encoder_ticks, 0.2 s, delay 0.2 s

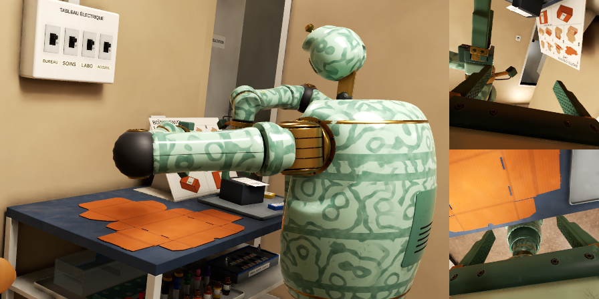R joints 116 30 -99 116 -107 101 -127, 399 -90 1043, 0 0 -100, 0 -100 0, 110. L joints 88 53 -86 120 -37 10 -64, 473 18 1136, 26 -96 -7, 96 27 -3, 110. Torso joints 313. Base. Camera -373 1201 1317, 53 -84 -14, -83 -55 12
3370,2390,924,3372,833,3194,604,110,3046,2648,1074,3416,1625,2158,1325,110,313,0,0,2048

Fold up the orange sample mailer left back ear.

3369,2391,923,3372,832,3193,605,110,3028,2623,1054,3359,2017,1781,1713,110,314,0,0,2048
